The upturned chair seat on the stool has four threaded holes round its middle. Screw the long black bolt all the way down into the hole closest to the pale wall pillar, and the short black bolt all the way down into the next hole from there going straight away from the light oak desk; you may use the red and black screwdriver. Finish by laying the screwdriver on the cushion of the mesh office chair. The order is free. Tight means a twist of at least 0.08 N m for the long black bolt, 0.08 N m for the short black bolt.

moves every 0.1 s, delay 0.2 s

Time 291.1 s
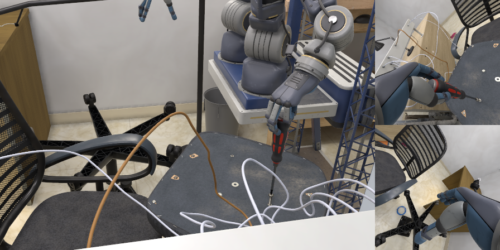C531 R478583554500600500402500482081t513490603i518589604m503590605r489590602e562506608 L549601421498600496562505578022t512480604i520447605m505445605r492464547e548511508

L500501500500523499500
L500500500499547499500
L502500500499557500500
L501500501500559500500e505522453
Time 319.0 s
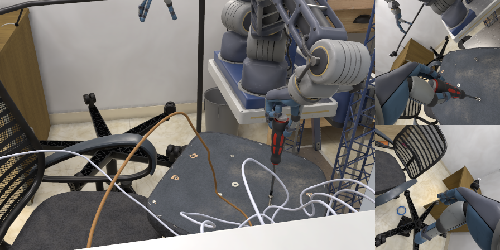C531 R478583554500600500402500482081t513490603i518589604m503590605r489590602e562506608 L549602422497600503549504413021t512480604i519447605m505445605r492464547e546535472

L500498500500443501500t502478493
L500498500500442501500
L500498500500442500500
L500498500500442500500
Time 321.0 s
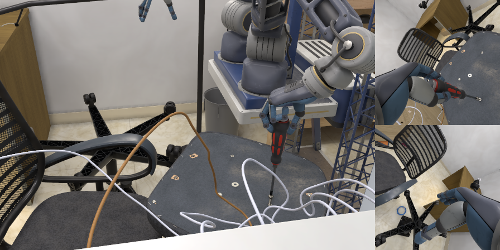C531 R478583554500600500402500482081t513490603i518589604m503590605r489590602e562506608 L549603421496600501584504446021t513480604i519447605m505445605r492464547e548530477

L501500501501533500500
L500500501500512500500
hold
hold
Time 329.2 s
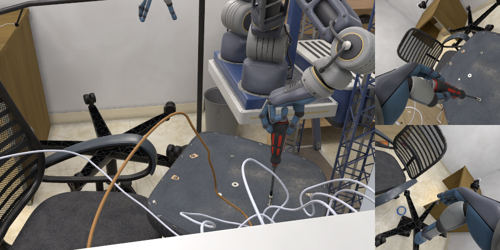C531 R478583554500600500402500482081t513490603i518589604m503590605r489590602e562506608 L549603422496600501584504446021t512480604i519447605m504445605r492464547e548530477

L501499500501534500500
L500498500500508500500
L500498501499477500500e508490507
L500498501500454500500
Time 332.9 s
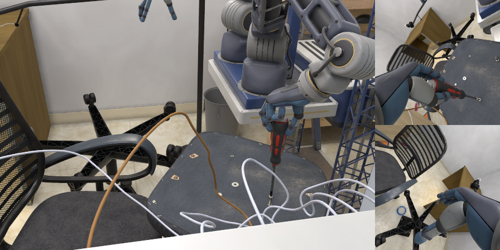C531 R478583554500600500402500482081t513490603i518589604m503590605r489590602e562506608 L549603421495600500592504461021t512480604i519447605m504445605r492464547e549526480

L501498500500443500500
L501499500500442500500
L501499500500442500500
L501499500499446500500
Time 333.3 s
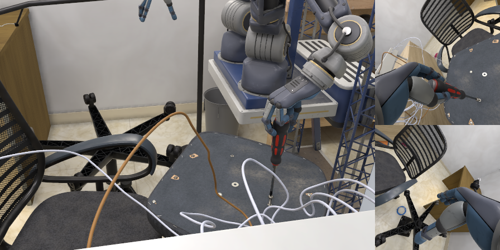C531 R478583554500600500402500482081t513490603i518589604m503590605r489590602e562506608 L549603421496600497589505545021t512480604i519447605m504445605r492464547e547516498

L502499500499467500500
L501500500500492499500
L501501499500522499500
L500500500500547499500
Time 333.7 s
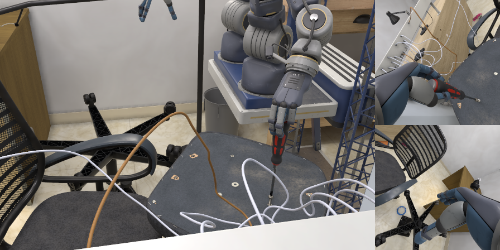C531 R478583554500600500402500482081t513490603i518589604m503590605r489590602e562506608 L549603421498600495546505589021t512480604i519447605m504445605r492464547e546511508

L501500501500557500500
L501500502500559500500
L502500502500559500500
L502500501500559501500
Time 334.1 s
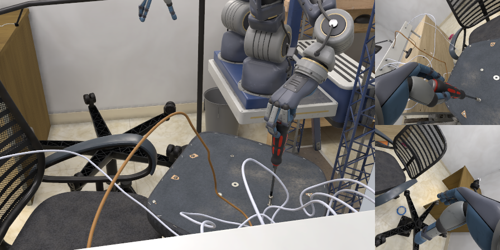C531 R478583554500600500402500482081t513490603i518589604m503590605r489590602e562506608 L549603421497600497591504542021t512480604i519447605m504445605r492464547e547519492

L502500501501558501500
L502500501501558500500
L501500501500558500500
L501500501500554500500e495520482
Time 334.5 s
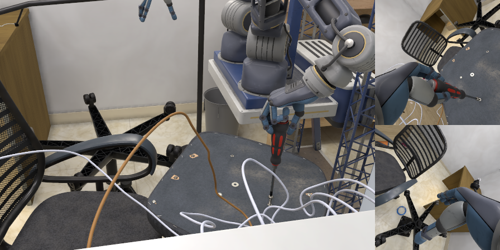C531 R478583554500600500402500482081t513490603i518589604m503590605r489590602e562506608 L549603422496600501590504456021t512480604i519447605m504445605r492464547e548530476

L501499500500534500500
L501498500500508500500
L500498501500477500500
L500498501500454500500
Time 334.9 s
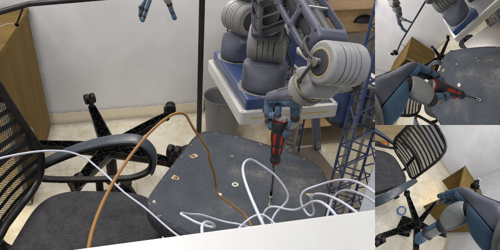C531 R478583554500600500402500482081t513490603i518589604m503590605r489590602e562507608 L549603422497600503547504412021t512480604i519447605m504445605r492464547e547535472

L500498500500444500500
L500498500500442500500
L500498500499442500500
L500498500499442500500
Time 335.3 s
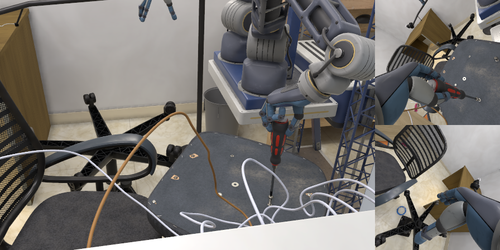C531 R478583554500600500402500482081t513490603i518589604m503590605r489590602e562506608 L549603421496600501592504461021t512480604i519447605m504445605r492464547e549527480

L500498500499442501500
L501499500500442501500
L501499500500442500500
L501499500500446499500
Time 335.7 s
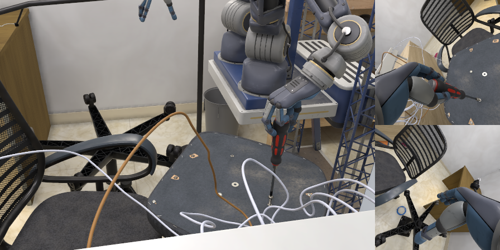C531 R478583554500600500402500482081t513490603i518589604m503590605r489590602e562506608 L549603421496600497589505546021t512480604i519447605m504445605r492464547e547516498

L502499500499467500500
L501500500499493500500
L501501500500523499500
L500500500500546499500
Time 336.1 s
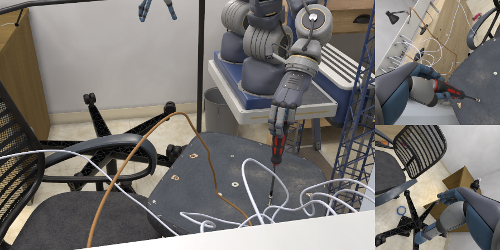C531 R478583554500600500402500482081t513490603i518589604m503590605r489590602e562506608 L549603421498600495546505589021t512480604i519447605m504445605r492464547e546512509

L501500500500556500500
L501500501500559500500
L502500502500559500500
L502500502501559500500
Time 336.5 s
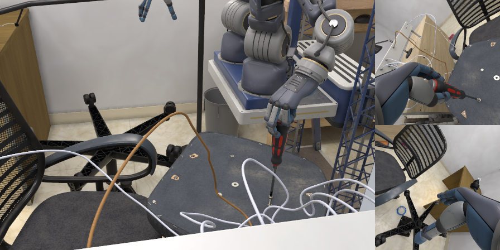C531 R478583554500600500402500482081t513490603i518589604m503590605r489590602e562506608 L549603421497600497591504542021t512480604i519447605m504445605r492464547e547519492

L502500501501558500500e505526463
L502500501500558500500
L502500501500558501500
L501500501501554500500
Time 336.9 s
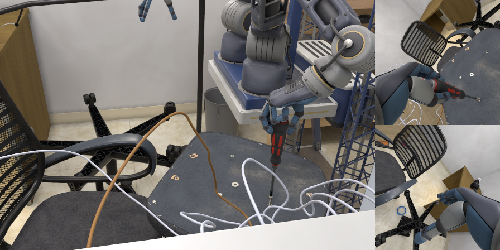C531 R478583554500600500402500482081t513490603i518589604m503590605r489590602e562506608 L549603421496600501590504456021t512480604i519447605m504445605r492464547e549530477

L501500500501533500500
L500500500500512500500
hold
hold
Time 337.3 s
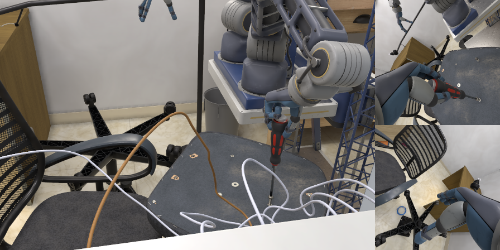C531 R478583554500600500402500482081t513490603i518589604m503590605r489590602e562506608 L549603422497600504547505412021t512480604i519447605m504445605r492464547e547536471

L500499501
L501498501500495500500
L501498501500475500500
L500498500499454500500i498508497m501515493
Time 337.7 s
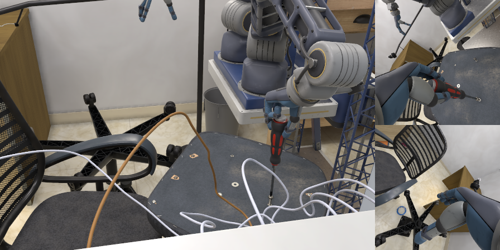C531 R478583554500600500402500482081t513490603i518589604m503590605r489590602e562506608 L549603422497600504549505413021t512480604i519447605m504445605r492464547e547535472

L500498500499444501500
L500498500500442501500
L500498500500442501500
L500498500500443500500t502478493i499507498m499514494
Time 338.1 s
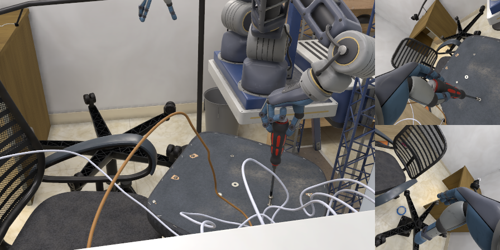C531 R478583554500600500402500482081t513490603i518589604m503590605r489590602e562506608 L549603421495600500596504471021t511480604i519447605m506445605r492464547e549527480

L500498500500443500500
L501499500500442500500
L501499500500442500500e501478546
L501499500500446500500
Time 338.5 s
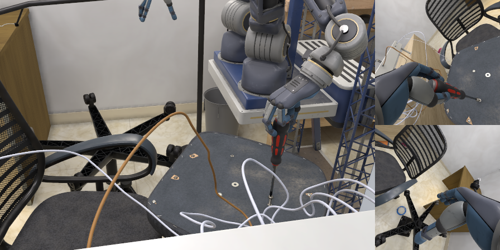C531 R478583554500600500402500482081t513490603i518589604m503590605r489590602e562506608 L549603421497600497583505555021t511480604i519447605m505445605r492464547e547516498

L502499500499467500500
L501500500499492499500
L501501500500523499500
L500500500500547499500
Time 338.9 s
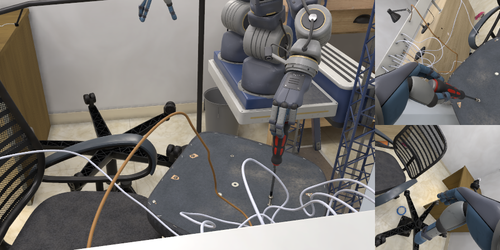C531 R478583554500600500402500482081t513490603i518589604m503590605r489590602e562506608 L549603421498600495547505588021t512480604i519447605m505445605r492464547e547511509

L501500500500557500500
L501500501500559500500
L502500502500559500500
L502500502500558501500
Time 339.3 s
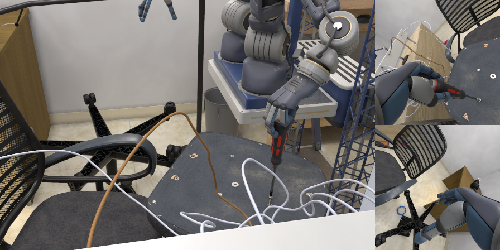C531 R478583554500600500402500482081t513490603i518589604m503590605r489590602e562506608 L549603421497600497595504531021t512480604i519447605m505445605r492464547e548519492

L502500501501558501500
L502500501501558500500
L502500501500558500500
L501500501500554500500
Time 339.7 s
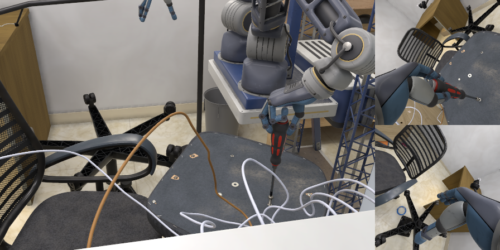C531 R478583554500600500402500482081t513490603i518589604m503590605r489590602e562506608 L549603422496600501584504447021t512480604i519447605m505445605r492464547e549530476

L501499500500533500500
L500498500500508500500
L500498501500478500500
L500498501500454500500
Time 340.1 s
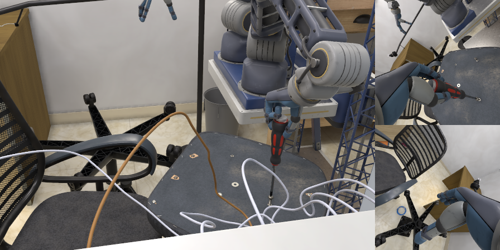C531 R478583554500600500402500482081t513490603i518589604m503590605r489590602e562506608 L549603422497600503549505413021t512480604i519447605m505445605r492464547e546536472

L500498500500443500500
L500498500500442500500e506473529
L500498500499442500500
L501498500499442500500
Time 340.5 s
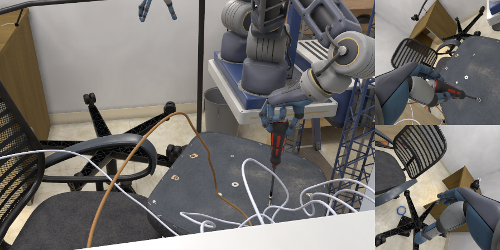C531 R478583554500600500402500482081t513490603i518589604m503590605r489590602e562506608 L549603421496600501596504471021t512480604i519447605m505445605r492464547e549527480

L500498500500442501500
L501498500500442501500
L501499500500443500500
L501499500500447499500
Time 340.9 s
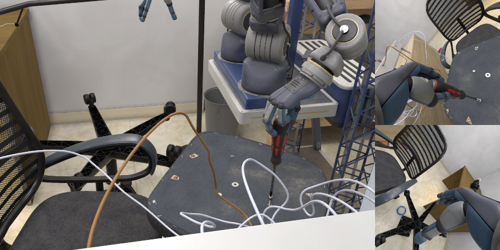C531 R478583554500600500402500482081t513490603i518589604m503590605r489590602e562506608 L549603421496600497583505555021t512480604i519447605m505445605r492464547e547516498

L501500500499466499500
L501500500499492500500
L501501499500523500500
L501500500500546499500
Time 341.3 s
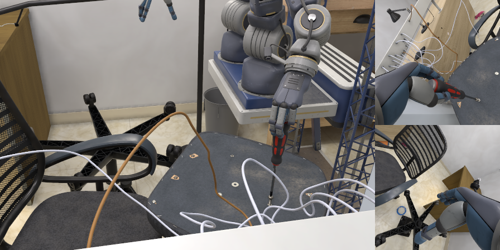C531 R478583554500600500402500482081t513490603i518589604m503590605r489590602e562506608 L549603421498600495547505588021t512480604i519447605m505445605r492464547e546511508

L501500501500557499500
L501500501500559500500
L502500501500559501500
L502500502500559501500
